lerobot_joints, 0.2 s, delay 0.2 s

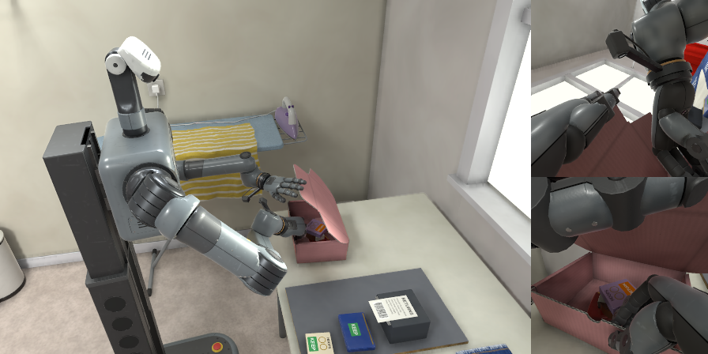R joints 46 31 -93 96 -9 -49 135, 486 104 78, 7 54 -84, 99 -10 2, 0, tips 17 40 123, 24 54 125, 6 55 124, -13 53 122. L joints -11 32 -8 113 114 -39 -106, 506 119 189, 67 -52 -53, -7 67 -74, 30, tips 58 -103 74, 33 -142 96, 6 -156 98, -22 -145 95. Torso joints 716. Base. Camera 159 -996 1034, 18 83 -53, 97 -24 -5
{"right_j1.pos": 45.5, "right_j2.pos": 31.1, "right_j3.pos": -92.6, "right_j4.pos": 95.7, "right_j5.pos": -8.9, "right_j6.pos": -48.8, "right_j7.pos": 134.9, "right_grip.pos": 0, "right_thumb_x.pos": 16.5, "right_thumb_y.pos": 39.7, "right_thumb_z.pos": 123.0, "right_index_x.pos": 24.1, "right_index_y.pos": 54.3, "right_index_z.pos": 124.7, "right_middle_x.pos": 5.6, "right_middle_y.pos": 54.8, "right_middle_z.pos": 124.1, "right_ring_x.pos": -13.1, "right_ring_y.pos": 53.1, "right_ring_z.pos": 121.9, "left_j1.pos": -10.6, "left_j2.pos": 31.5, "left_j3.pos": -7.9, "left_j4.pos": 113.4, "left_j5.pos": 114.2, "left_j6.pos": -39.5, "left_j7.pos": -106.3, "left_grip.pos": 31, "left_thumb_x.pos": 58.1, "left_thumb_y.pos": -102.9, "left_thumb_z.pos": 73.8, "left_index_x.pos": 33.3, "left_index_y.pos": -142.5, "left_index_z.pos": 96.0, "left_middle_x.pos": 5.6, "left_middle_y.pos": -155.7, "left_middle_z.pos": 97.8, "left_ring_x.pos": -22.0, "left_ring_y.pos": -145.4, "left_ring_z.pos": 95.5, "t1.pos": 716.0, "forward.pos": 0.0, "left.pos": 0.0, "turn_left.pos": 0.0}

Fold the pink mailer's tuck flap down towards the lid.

{"right_j1.pos": 45.6, "right_j2.pos": 30.8, "right_j3.pos": -92.7, "right_j4.pos": 95.4, "right_j5.pos": -8.4, "right_j6.pos": -48.3, "right_j7.pos": 134.8, "right_grip.pos": 0, "right_thumb_x.pos": 17.7, "right_thumb_y.pos": 52.1, "right_thumb_z.pos": 118.7, "right_index_x.pos": 23.1, "right_index_y.pos": 42.7, "right_index_z.pos": 119.9, "right_middle_x.pos": 5.6, "right_middle_y.pos": 53.0, "right_middle_z.pos": 123.4, "right_ring_x.pos": -13.0, "right_ring_y.pos": 49.2, "right_ring_z.pos": 120.4, "left_j1.pos": -8.8, "left_j2.pos": 34.3, "left_j3.pos": -10.3, "left_j4.pos": 113.8, "left_j5.pos": 110.5, "left_j6.pos": -35.8, "left_j7.pos": -100.3, "left_grip.pos": 13, "left_thumb_x.pos": 58.3, "left_thumb_y.pos": -102.3, "left_thumb_z.pos": 73.8, "left_index_x.pos": 33.3, "left_index_y.pos": -143.1, "left_index_z.pos": 96.6, "left_middle_x.pos": 5.6, "left_middle_y.pos": -139.7, "left_middle_z.pos": 113.8, "left_ring_x.pos": -21.0, "left_ring_y.pos": -138.4, "left_ring_z.pos": 103.5, "t1.pos": 715.3, "forward.pos": 0.2, "left.pos": 0.0, "turn_left.pos": 0.0}
